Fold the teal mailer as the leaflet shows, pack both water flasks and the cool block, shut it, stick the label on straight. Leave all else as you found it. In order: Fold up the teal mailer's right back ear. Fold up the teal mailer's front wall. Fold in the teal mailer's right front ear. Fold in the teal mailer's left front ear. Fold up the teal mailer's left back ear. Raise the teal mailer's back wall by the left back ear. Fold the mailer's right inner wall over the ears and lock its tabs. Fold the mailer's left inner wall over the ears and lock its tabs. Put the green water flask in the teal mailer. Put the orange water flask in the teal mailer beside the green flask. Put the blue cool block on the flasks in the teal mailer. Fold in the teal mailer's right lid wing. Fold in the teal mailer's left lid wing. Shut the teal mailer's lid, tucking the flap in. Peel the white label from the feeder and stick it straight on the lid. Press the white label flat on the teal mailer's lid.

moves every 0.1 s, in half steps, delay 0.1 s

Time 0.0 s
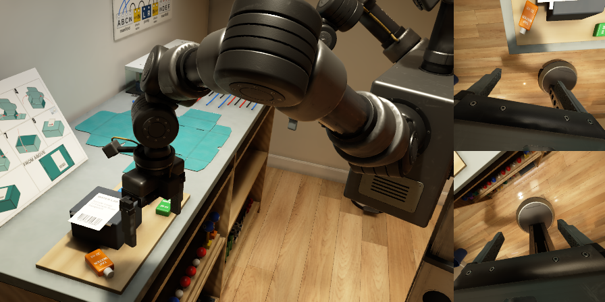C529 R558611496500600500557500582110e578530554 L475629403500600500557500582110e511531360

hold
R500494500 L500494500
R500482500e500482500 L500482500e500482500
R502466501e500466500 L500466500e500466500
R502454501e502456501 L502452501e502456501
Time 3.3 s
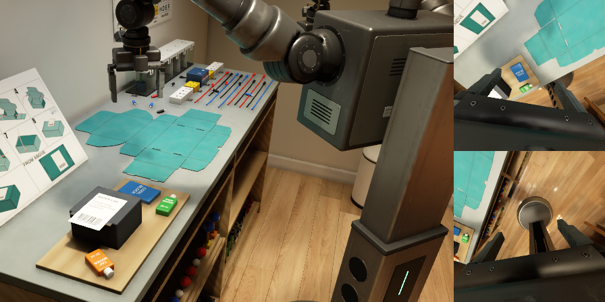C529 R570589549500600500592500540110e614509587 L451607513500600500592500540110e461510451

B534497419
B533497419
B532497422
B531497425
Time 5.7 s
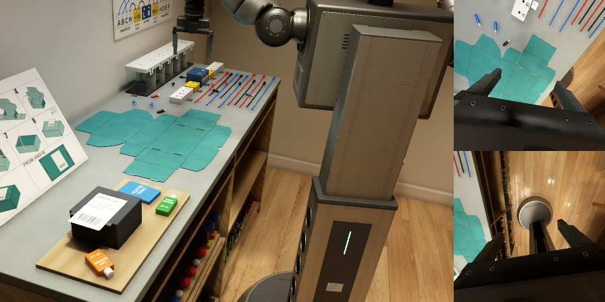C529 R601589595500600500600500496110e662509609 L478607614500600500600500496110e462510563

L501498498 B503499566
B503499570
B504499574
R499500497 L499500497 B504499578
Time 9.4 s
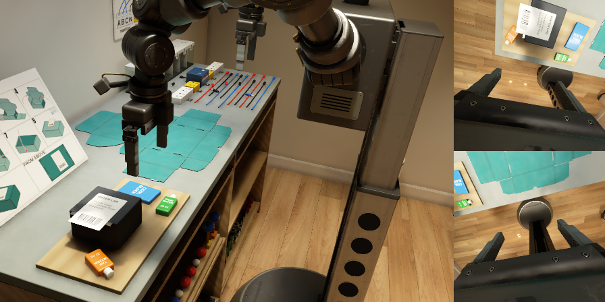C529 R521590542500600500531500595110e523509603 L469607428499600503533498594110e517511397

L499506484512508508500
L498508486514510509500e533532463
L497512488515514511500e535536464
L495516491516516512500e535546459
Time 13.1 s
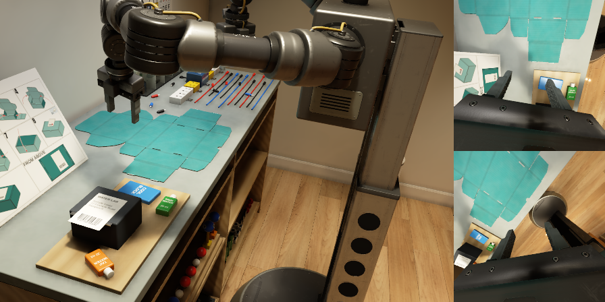C529 R513597555500600500584500554061e525510614 L441619504497597524588514454070e470548440

R463528551502590501500e502520538 L480554588485480499500e496482653
R463530554502590501500e497532539 L477564600497476501500e501518629
R461530554500590500500e497532539 L476560597499478502500
R463532555500590500500 L485540564499486502500
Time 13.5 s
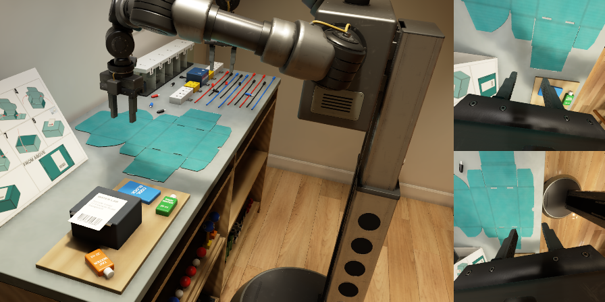C529 R504604567500600500598500481050e525514622 L437631523501600500593499463050e468543474

R463530555501590503500 L495514524
R464530552502590501500e504516524 L502502501502498501500
R464528547502590501500e504512520 L502498496
R463528551501592503500e503522526
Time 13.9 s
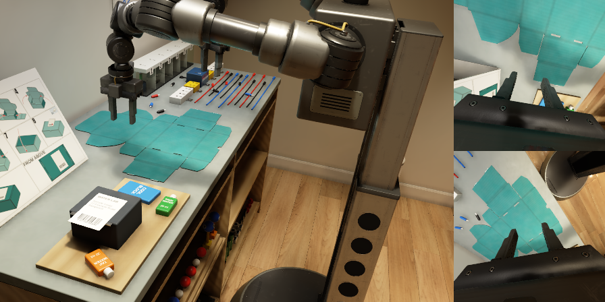C529 R496611579501600500565499424050e525521629 L435636531500600500595500469050e469547483

R463532555499590502500e500534529
R464532558500590500500
R464530558500590500500
R463530554502592501500
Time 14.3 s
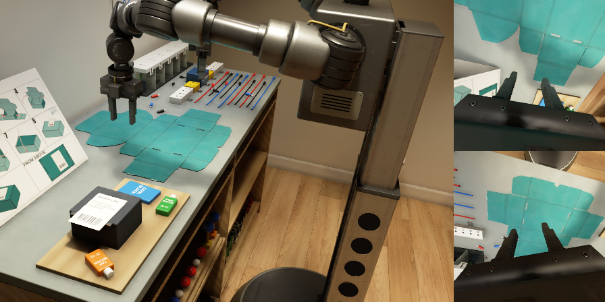C529 R488617591500600500504500400050e525527634 L435636531500600500595500469050e469547483

R463530551502590501500e499532517
R462530553502590501500e498518508
R463530555500592500500e498518508
R463530555499592502500e496528509
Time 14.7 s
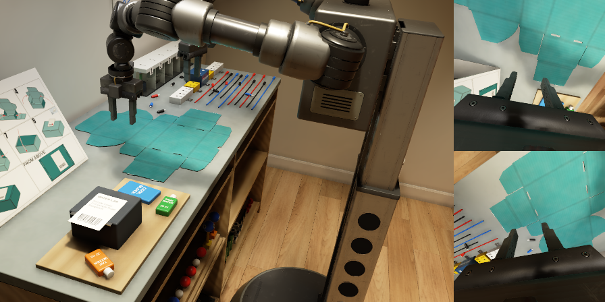C529 R480624602501600500441500419050e525533638 L435636531500600500595500469050e469547483

R463532554502590501500
R463532555502590501500
R462530553502590501500
R463530555502590501500
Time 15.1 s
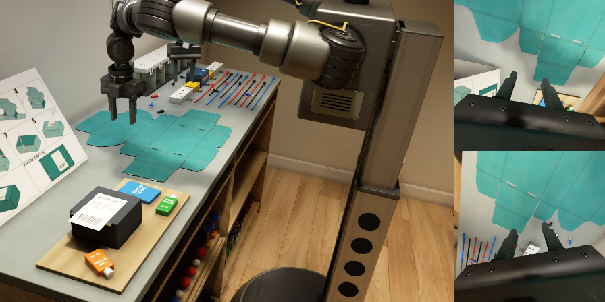C529 R472630614501600500403500474050e523541639 L435636531500600500595500469050e469547483

R465528550500584500500e490532493
R478518532499552502500e495512496
R493506510502520501500e499500497
R500498500502502501500
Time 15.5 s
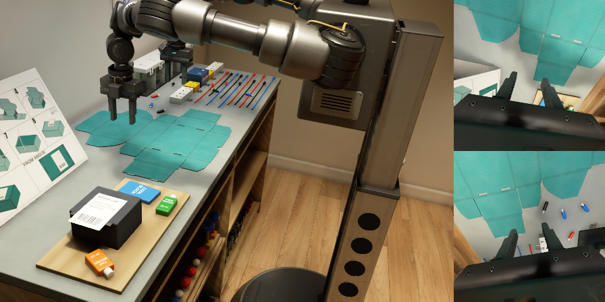C529 R465636624501600499405501530050e521547638 L435636531500600500595500469050e469547483

hold
hold
R500500500
hold
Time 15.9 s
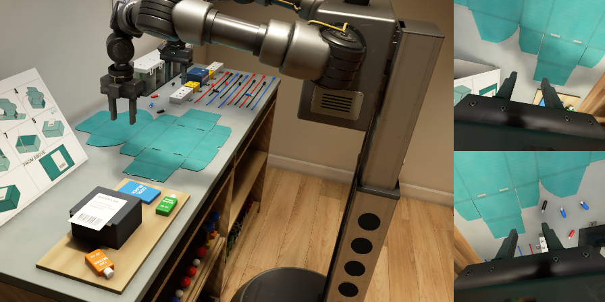C529 R465636624500600500405500531050e521547638 L435636531500600500595500469050e469547483

hold
hold
hold
R497536501500510500460 L515520525504500500540
R495572502497520501460 L530542548508500497500
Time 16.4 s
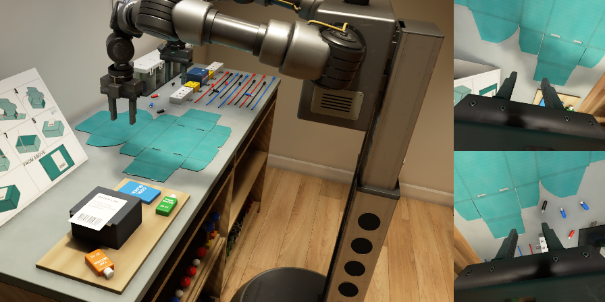C529 R465636624500600500405500531050e521547638 L435636531500600501595500469050e469547483

R494592504497524501460 L536554559511500496500
R490588506499524502463 L533552560511500496500
R492588503499524502500 L536550559511500496500
R495582502499524502500 L538550556511500496500
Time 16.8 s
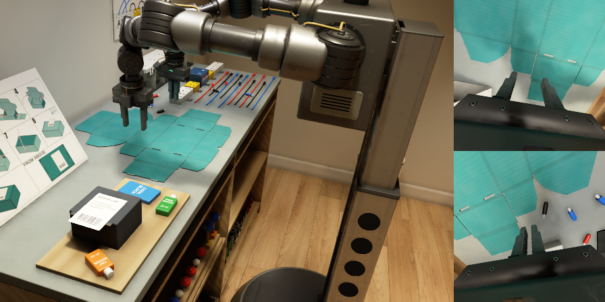C529 R463655625500600499412500547010e519560637 L443647544503600508595500469050e469555487

R497562501 L535550557512500497500
R498540499500506500500 L536548559512500497500
R498524499 L535548557510500498500
R500516500 L534548554510500498500
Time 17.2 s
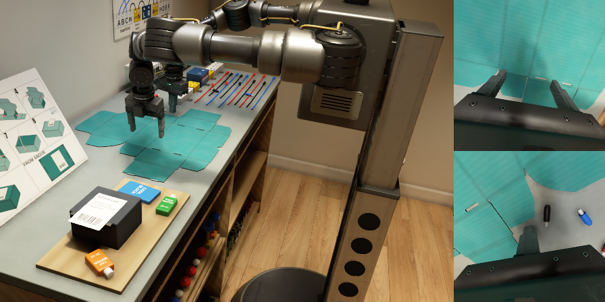C529 R463667625500600498417501555000e518570633 L450658556505599516595500469090e470565492

R500506500 L521540534507500499500
R502504501 L510532511
L500524500
L498520499
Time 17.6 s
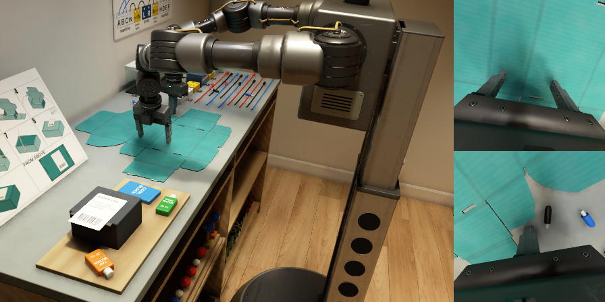C529 R463668625499600498417500555000e518572633 L454666562506598519595500469090e472572497

L497514501
R501504498 L500514500
R497504488 L500520500e503506504
R493504477 L500524500
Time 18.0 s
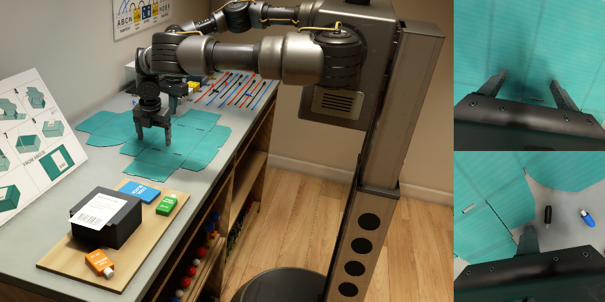C529 R463668624499600499417500555000e518572633 L454667562506598520595500469091e473574497

R492504480 L500526500
R492502489
R494496490
R494488490
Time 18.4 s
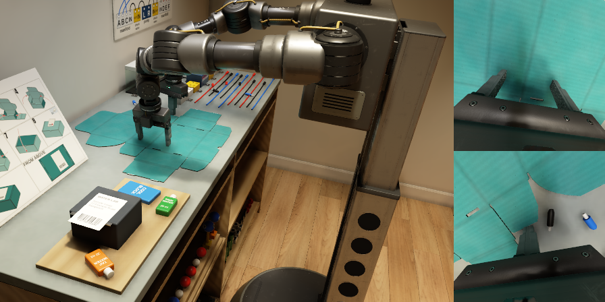C529 R463668623499600500417500556000e517572630 L454667562506598519595500469091e473573498

R493478488
R492470485
R490466480
R488466474
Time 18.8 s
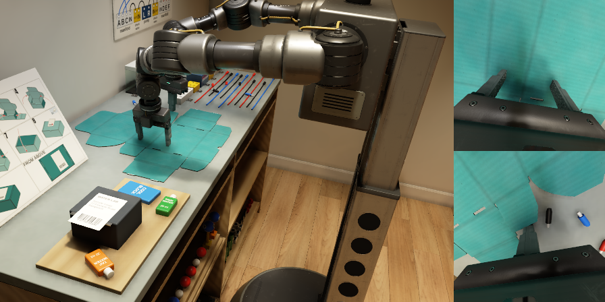C529 R462664622499600500417500556000e517569631 L454667562506598519595500469091e473573498

R484470464
R480474453496496500500
R474484439495488502500
R470496428493480501500
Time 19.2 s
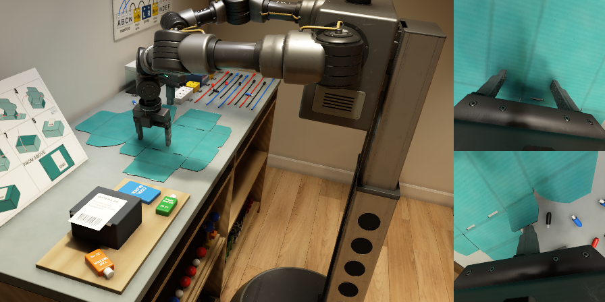C529 R460655616499600499416500554000e516564629 L454667562506598519595500469091e473573498

R473508436492478503500e485498466
R475514446491476505500
R479526457491476505500
R482536463491478505500
